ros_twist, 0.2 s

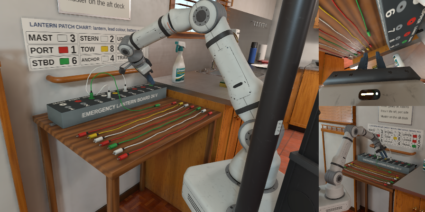R 612 180 153, 27 -59 -76, 96 19 20, 23. Base. Camera -376 521 392, 87 -35 -33, -35 -93 6

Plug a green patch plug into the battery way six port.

twist: {linear: {x: 0.008, y: -0.015, z: -0.156}, angular: {x: -0.49, y: 0.26, z: 0.44}}
gripper: {position: 0.023}
cmd_vel: {linear: {x: 0.000, y: 0.000}, angular: {z: 0.00}}
